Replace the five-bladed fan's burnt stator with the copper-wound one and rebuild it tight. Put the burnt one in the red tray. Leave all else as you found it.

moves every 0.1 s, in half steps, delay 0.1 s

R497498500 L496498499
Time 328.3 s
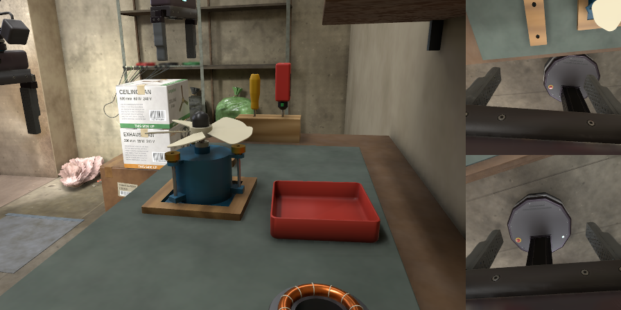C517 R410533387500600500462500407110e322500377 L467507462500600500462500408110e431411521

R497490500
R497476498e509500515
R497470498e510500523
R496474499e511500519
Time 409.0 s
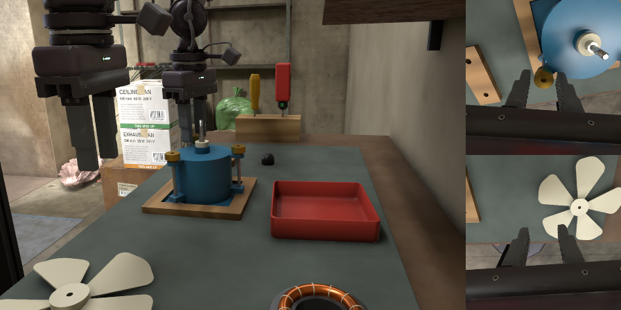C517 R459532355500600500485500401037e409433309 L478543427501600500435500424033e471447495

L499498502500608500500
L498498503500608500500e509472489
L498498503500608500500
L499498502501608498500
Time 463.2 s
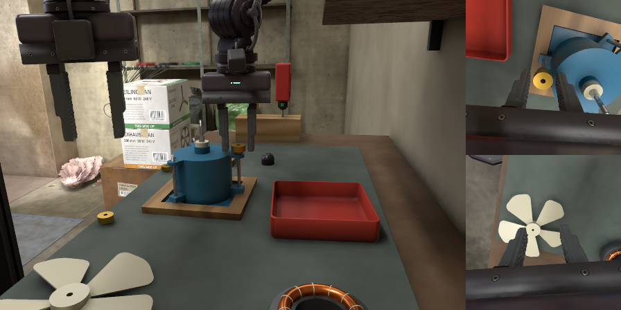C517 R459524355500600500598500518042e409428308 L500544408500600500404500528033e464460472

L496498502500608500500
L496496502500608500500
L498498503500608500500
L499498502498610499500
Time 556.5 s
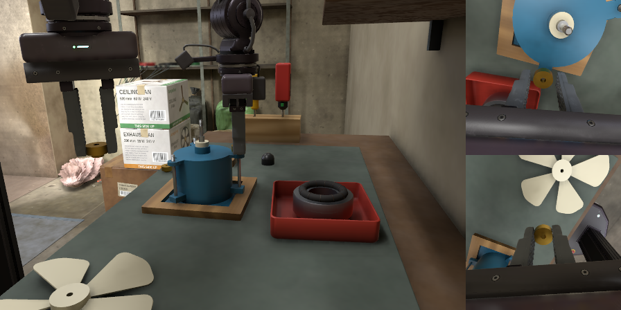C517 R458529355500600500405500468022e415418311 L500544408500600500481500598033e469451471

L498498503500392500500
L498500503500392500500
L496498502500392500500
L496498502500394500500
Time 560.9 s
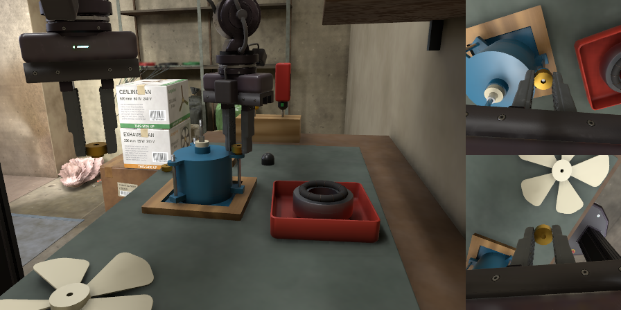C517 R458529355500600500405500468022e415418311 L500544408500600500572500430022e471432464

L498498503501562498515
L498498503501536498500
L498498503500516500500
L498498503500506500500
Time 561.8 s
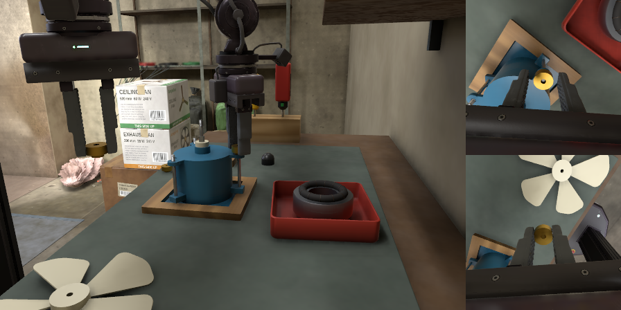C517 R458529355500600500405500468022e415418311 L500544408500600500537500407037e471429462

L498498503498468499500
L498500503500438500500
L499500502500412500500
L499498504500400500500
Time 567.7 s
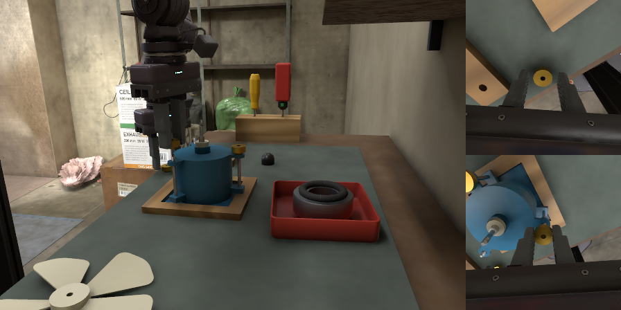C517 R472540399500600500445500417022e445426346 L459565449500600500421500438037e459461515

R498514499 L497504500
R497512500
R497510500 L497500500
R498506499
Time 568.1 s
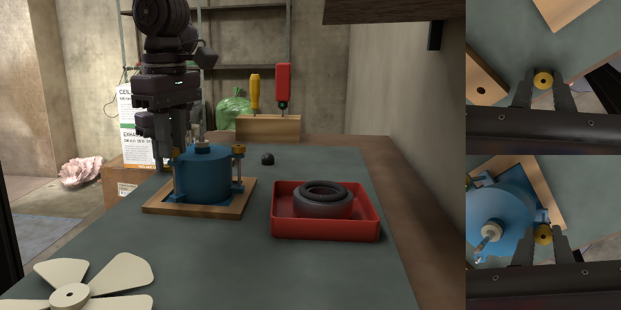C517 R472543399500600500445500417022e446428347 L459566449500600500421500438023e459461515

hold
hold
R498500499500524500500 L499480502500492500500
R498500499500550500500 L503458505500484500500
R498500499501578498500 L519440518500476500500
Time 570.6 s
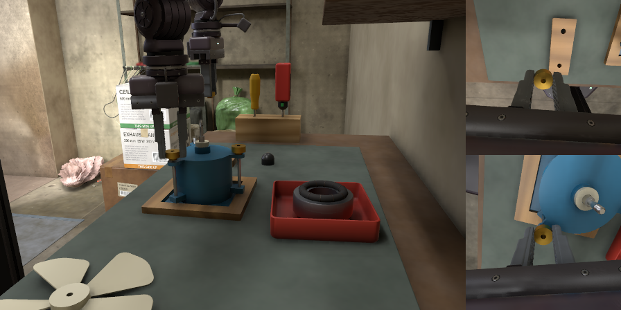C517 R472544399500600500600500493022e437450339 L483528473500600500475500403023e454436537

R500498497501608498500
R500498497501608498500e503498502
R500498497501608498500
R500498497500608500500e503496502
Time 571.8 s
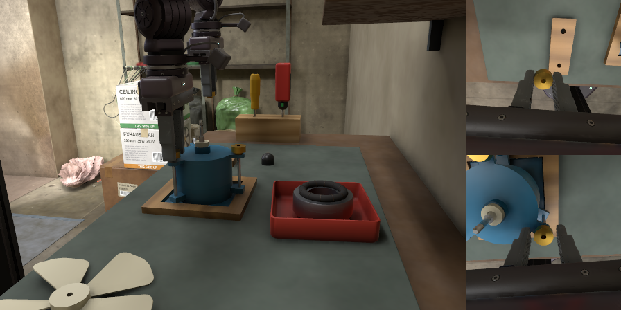C517 R473544399500600500483500401033e436452339 L483528473500600500475500403023e454436537

hold
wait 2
R494498498
hold
hold
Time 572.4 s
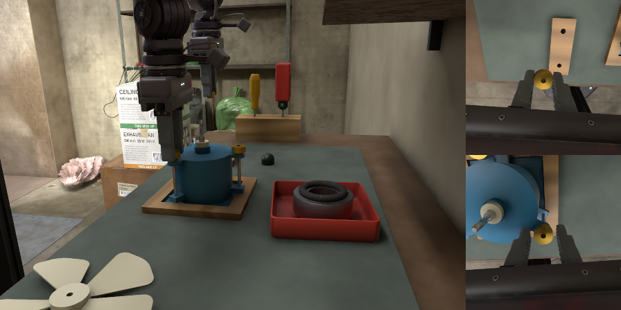C517 R472544399500600500483500401033e436452339 L483528473500600500475500403023e454436537

hold
R498500499500478500500
R498500499500450500500
R498498499500426500500
R497498498500410500500e512474504
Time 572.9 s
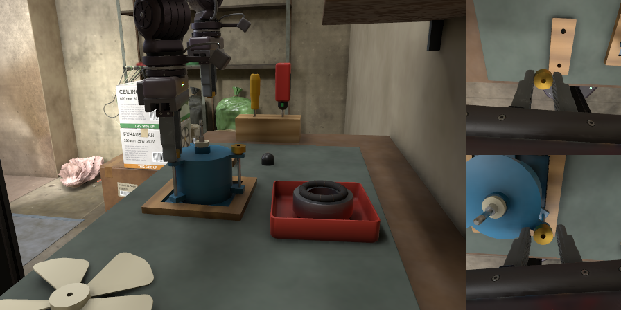C517 R472544399500600500509500400033e437450339 L483528473500600500475500403023e454436537

R497498498501402498500
R498498499501400498500
R496498499498398499500
R497498500498398499500e516472512
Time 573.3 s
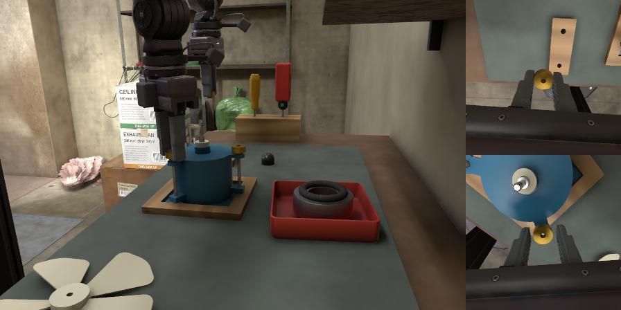C517 R472544399500600500575500434033e439444340 L483528473500600500475500403023e454436537

R497500498500400500500
R498498499500400500500
R497498500498400499500
R497498498498400499500e515466517
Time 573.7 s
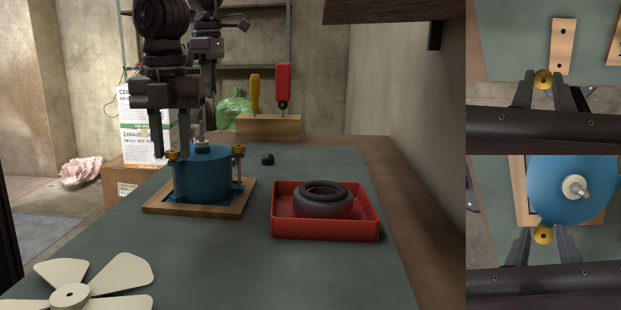C517 R472544399500600500600500505033e442438342 L483528473500600500475500403023e454436537

R497498498500400500500
R498498499500400500500
R497500498500400500500
R497498498500400500500
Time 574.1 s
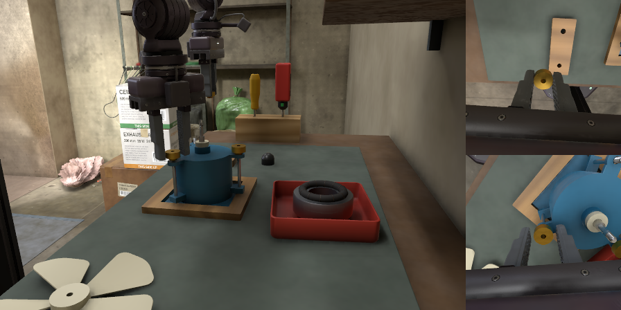C517 R472544399500600500568500573033e444432344 L483528473500600500475500403023e454436537

R497498500500400500500
R498498499498400499500e506486512
R497498498498400499500e502500504
R497498498500400500500
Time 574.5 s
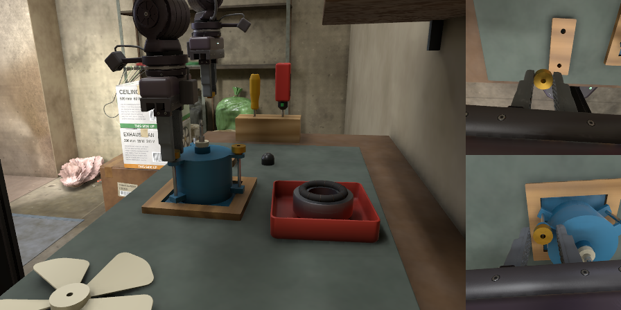C517 R472544399500600499497501600033e446428347 L483528473500600500475500403023e454436537

R498498499500400500500e500500503 Le501502498
R497500500500400500500e500502503
R497500498500400500500e502502504
R498498499500400500500e498504499
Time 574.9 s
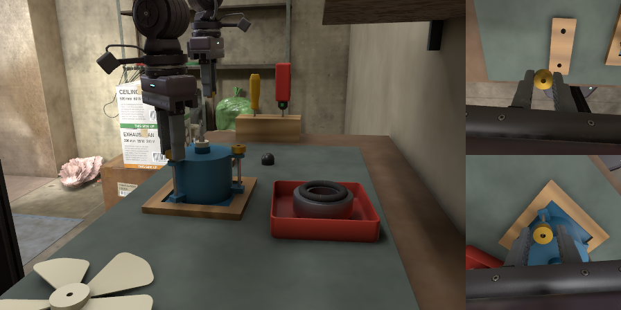C517 R472544399500600499429500570033e446427347 L483528473500600500475500403023e454437537

R497498498500400500500e500506500
R497500498500400500500e498502499
R497500498500400500500e502502504
R498498499500402500500e500498503
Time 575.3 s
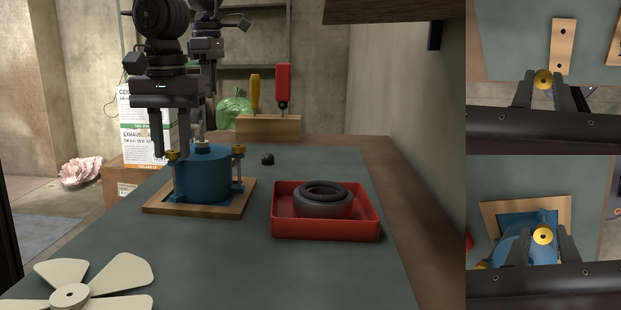C517 R472544399500600500400500500033e446428347 L483528473500600500475500403023e454437537

R497498500500420500500
R497498500500440500467
R497500498500464500500
hold
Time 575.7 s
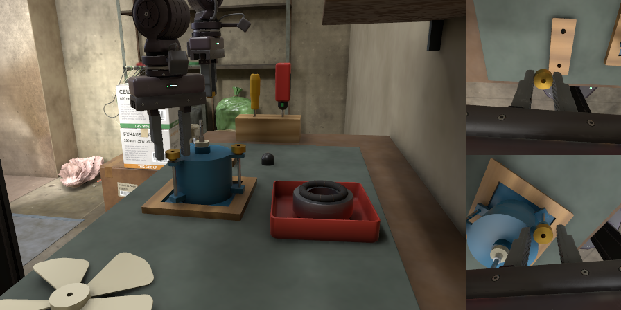C517 R472544399500600500415500447033e446425348 L483528473500600500475500403023e454436537

R497498498500516500500
R497498498501546498500
R498500499501576498500
R497500498500598500500
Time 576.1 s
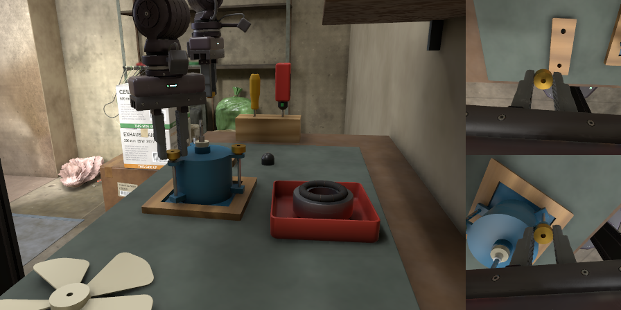C517 R472544399500600500406500467023e445428346 L483528473500600500475500403023e454436537

R497500498500608500500
R497500498500610500500
R497500498501608498500
R498500499501608498500
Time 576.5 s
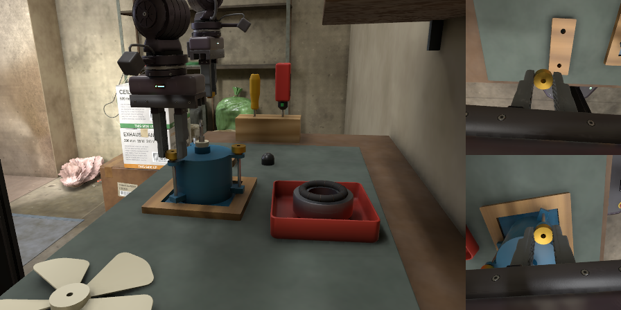C517 R472544399500600499412500547022e443436342 L483528473500600500475500403023e454436537

R498500499500608500500
R498500499502608501500e491526493
R498500499503610500500
R498500499501608498500
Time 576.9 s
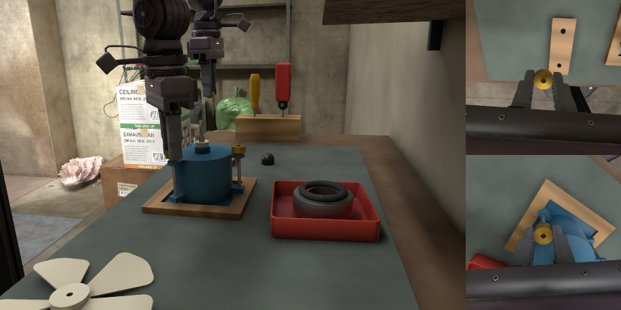C517 R472544399500600500475500597022e440443340 L483528473500600500475500403023e454437537

R497500498500608500500
R497500498501610498500
R497500498501610498500
R497500498502608501500e497508500
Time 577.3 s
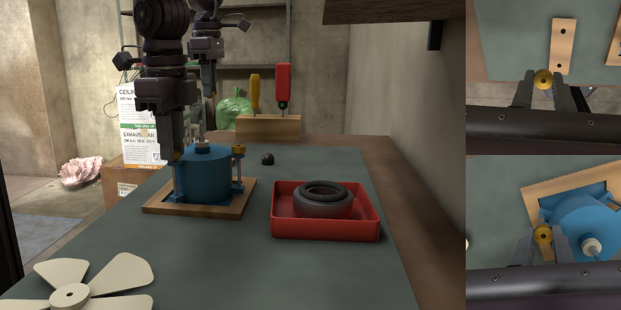C517 R472544399500600500546500589022e438448339 L483528473500600500475500403023e454437537

R497500498503608500500e502498501
R497500498500608500500e503498505
R497500498500608500500e502502504
R497500498500610500500e500502503
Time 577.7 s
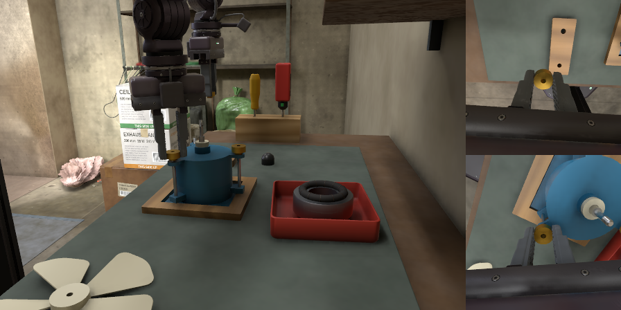C517 R472544399500600500599500515022e437449339 L483528473500600500475500403023e454437537

R497500498500610500500e500502503
R497500498501608498500e502500501
R497500498501608498500e500502500
R497500498502608501500e502500504
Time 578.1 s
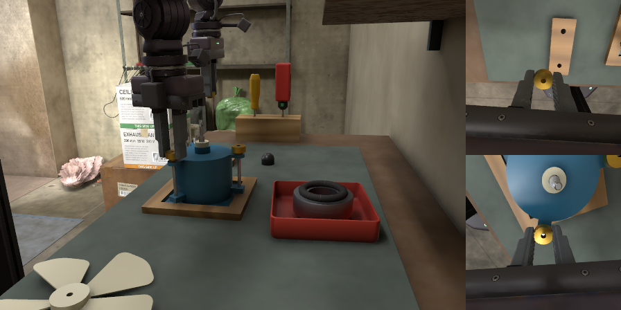C517 R472544399500600500583500445022e437449339 L483529473500600500475500403023e454437537

R497500498502610501500e500502503
R497500498501606498500
R497500498501586498500
R497500498502562501511 L497498498
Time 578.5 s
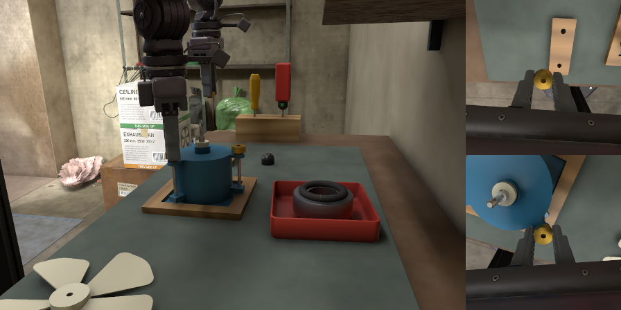C517 R472544399500600499508499400022e436452339 L483528473500600500475500403023e454437537

R497500498500536500500
R497500498501516498500
hold
hold
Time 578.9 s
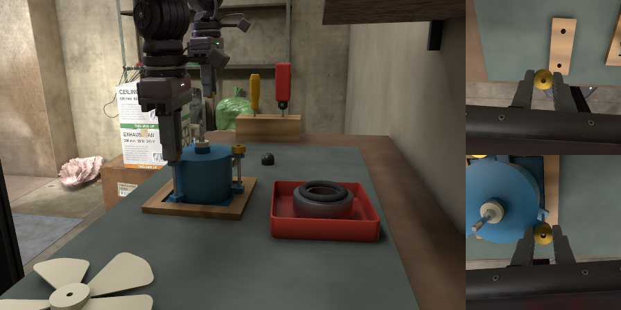C517 R472544399500600500484500401033e435453339 L483528473500600500475500403023e454437537

R497498500500500500500
hold
hold
R498498499
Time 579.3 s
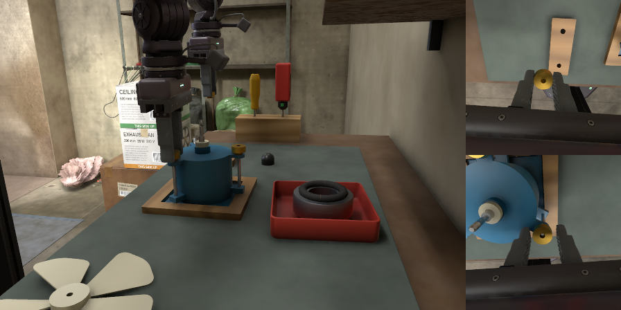C517 R472544399500600500484500401033e435453339 L483528473500600500475500403023e454437537

R498498499
hold
hold
R498498499500476500500e508488503
R498498499500450500500
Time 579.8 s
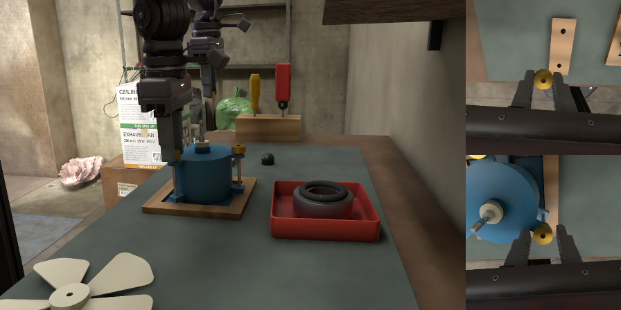C517 R472544399500600500486500401033e435453339 L483528473500600500475500403023e454437537

R497498500500424500500
R496498499500402500500
R497498498498394499500e513472505
R497498498498392499500
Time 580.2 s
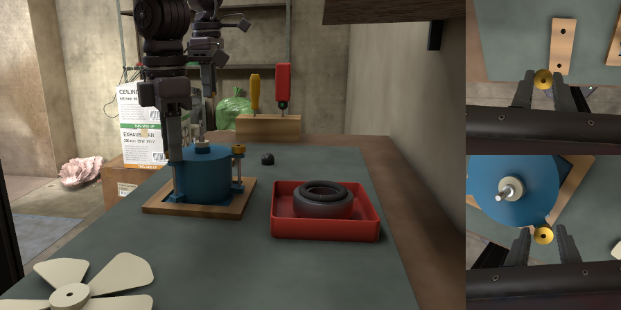C517 R472544399500600499556500417033e438447340 L483528473500600500475500403023e454437537

R498498499500390500500
R498500499500390500500e514472508
R497500498500392500500
R497498498500392500500
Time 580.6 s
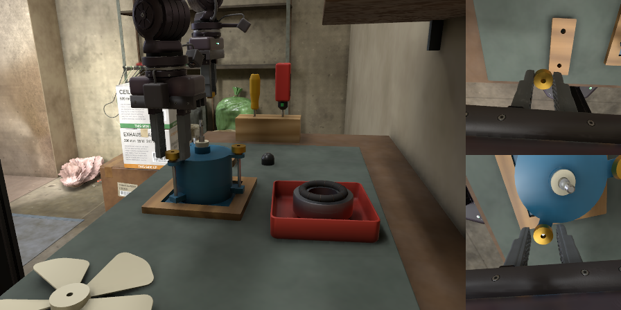C517 R472544399500600500599500487033e441441341 L483529473500600500475500403023e454437537

R497498500500392500500e515466514
R497498500500392500500
R498498499498392499500
R497498498498392499500
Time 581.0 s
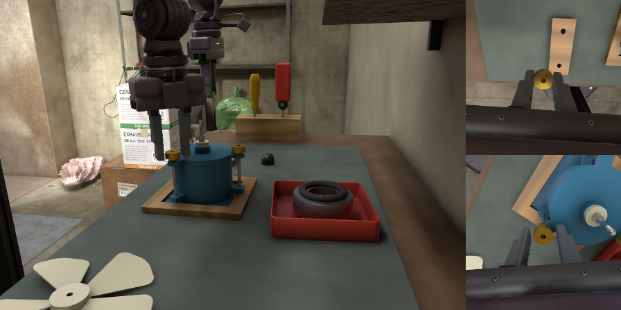C517 R472544399500600500576500565033e444434344 L483528473500600500475500403023e454437537

R497498498500392500500
R497498498500392500500e511466519
R497500498500392500500e506478512
R498498499500392500500e504494508
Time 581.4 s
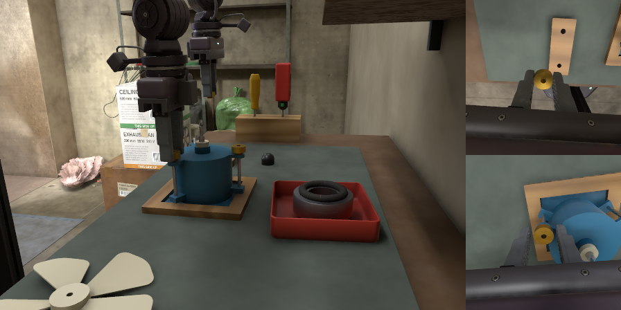C517 R472544399500600499513500599033e445429346 L483528473500600500475500403023e454437537

R498500499500392500500e500498503
R497498498500392500500e500504500
R498498499500390500500e500498503
R498500499500390500500e500500503
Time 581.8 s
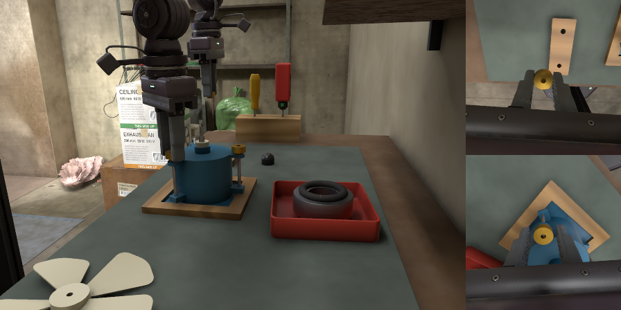C517 R472544399500600500428500569033e446428347 L483528473500600500475500403023e454437537

R498498499501392498500e500502500
R496498499500392500500e502500504
R497498498498392499500e502500504 Le501504498
R496500499500396500500e498504499
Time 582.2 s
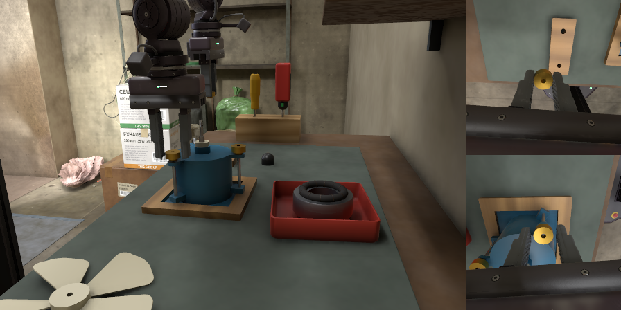C517 R472544399500600499400500493033e446427347 L483528473500600500475500403023e453437537

R496500499500416500500e502502504
R497500498500438500467 Le508492493
R498498499500462500500
L498498499500500500500
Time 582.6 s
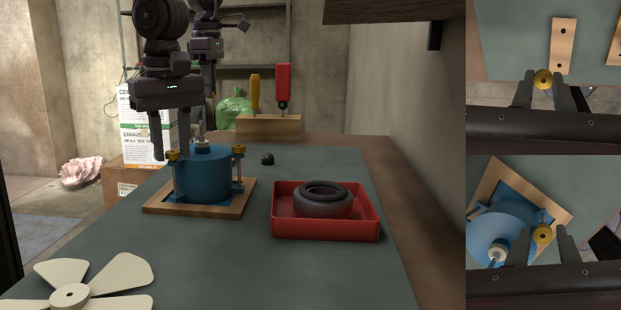C517 R472544399500600500416500446033e446426348 L483528473500600500475500403023e454436537

R498498499500518500500
R497498498500546500500
R497498498501576498500
R497498498501600498500
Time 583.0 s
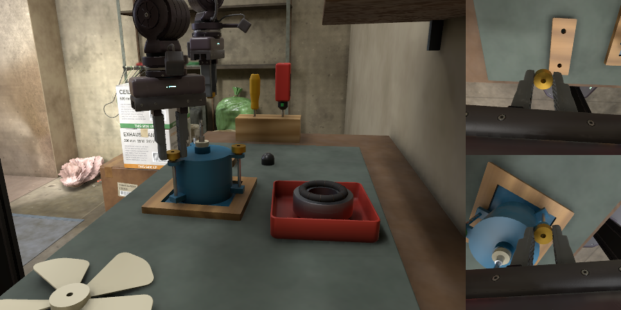C517 R472544399500600500403500476022e445429346 L483529473500600500475500403023e454436536

R497498498500608500500
R497498498500608500500
R497498498500608500500
R497498498501610498500
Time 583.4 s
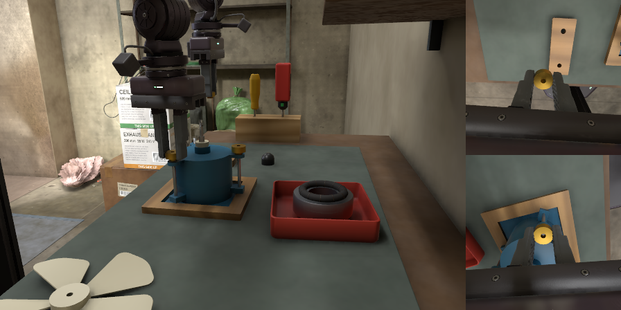C517 R472544399500600499417500556022e443437343 L483529473500600500475500403023e454436537

R497498498501608498500
R497498498503608500500
R497498498503608500500
R497498498500610500500
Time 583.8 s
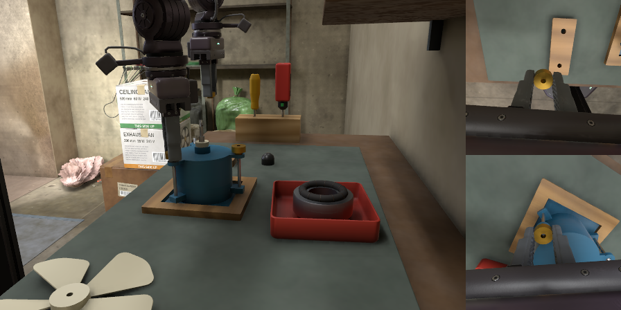C517 R472544399500600500475500597022e440442340 L483529473500600500475500403023e454436537

R497498498502610501500
R497498498502608501500e491522498
R497498498500608500500
R497498498501608498500e499506502
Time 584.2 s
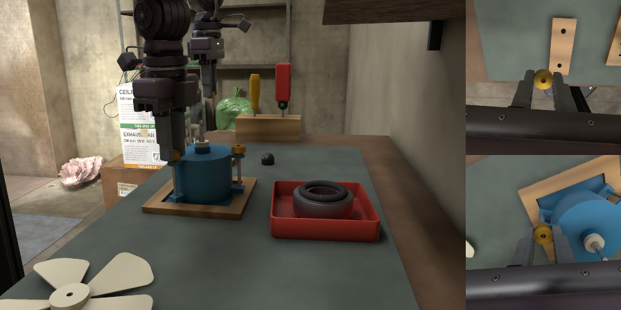C517 R472544399500600500564500577022e437450339 L483529473500600500475500403023e454436537

R496498499501608498500
R496498499500610500500e502498504
R497498498503608500500
R498498499501608498500e503496502
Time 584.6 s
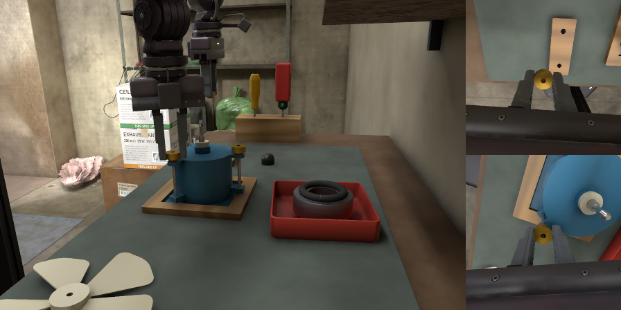C517 R472544399500600499599500514022e437450339 L483528473500600500475500403023e454436536

R498498499500608500500e505498504
R498498499500608500500e505496504
R498498499501610498500e500502503
R498498499501610498500e502498501
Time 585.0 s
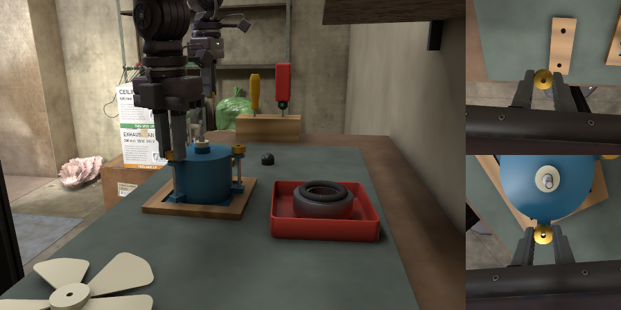C517 R472544399500600499577500437022e437450339 L483529473500600500475500403023e454436536

R498498499501610498500e500500500 L497498498
R498498499501606498500e502498501
R498498499501586498500
R498498499501562498511e499504502
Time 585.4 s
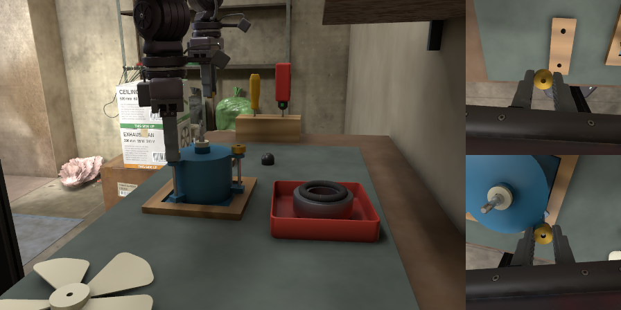C517 R472544399500600499501499400022e437450339 L483528473500600500475500403023e454436536

R498498499501536498500
R498498499501516498500
hold
hold
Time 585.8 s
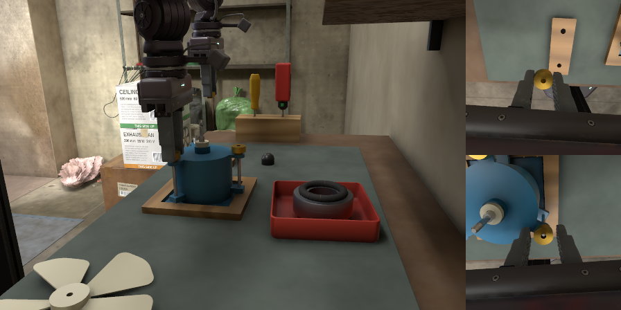C517 R472544399500600499483499401033e437451339 L483528473500600500475500403023e454436536

hold
hold
R497500498500478500500
R497500498500450500500
R498498499500422500500
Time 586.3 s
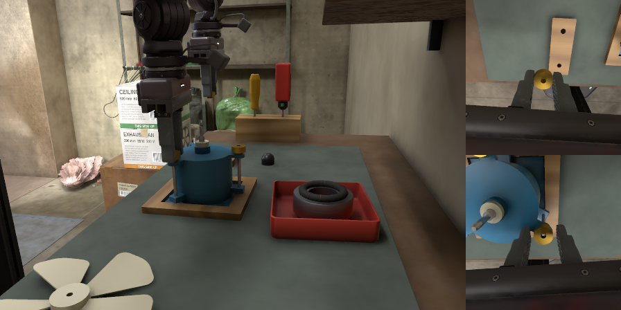C517 R472544399500600500490500400033e437450339 L483528473500600500475500403023e454436536

R497498500500402500500
R496498499500394500500e515470507
R497498498498392499500
R498498499498392499500
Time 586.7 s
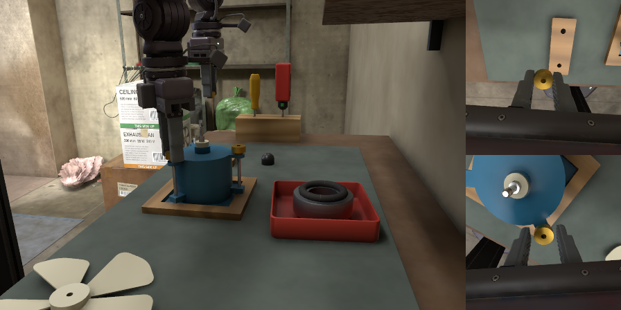C517 R472544399500600500556500417033e439446340 L483529473500600500475500403023e454436536

R498498499500392500500e514470511
R497498498500392500500
R497498498500390500500
R497498498500390500500
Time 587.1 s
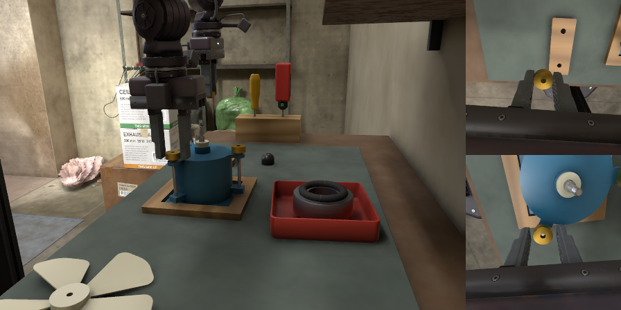C517 R472544399500600500600500497033e442438342 L483528473500600500475500403023e454436536

R497498500498392499500e514466518
R497498500498392499500
R497498498500392500500
R497500498500392500500
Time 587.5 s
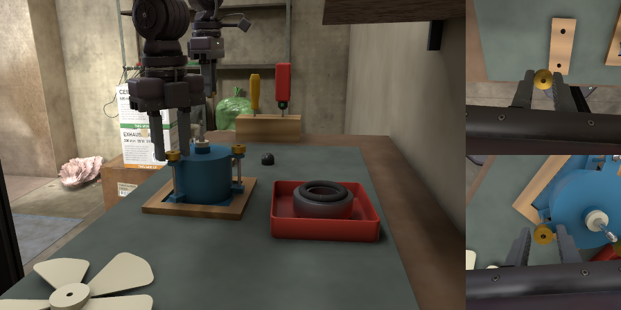C517 R472544399500600500576500565033e444432345 L483528473500600500475500403023e454436536

R497500498500392500500e506482512
R498498499500392500500e502502504
R498498499498392499500
R497498498498392499500e502496507
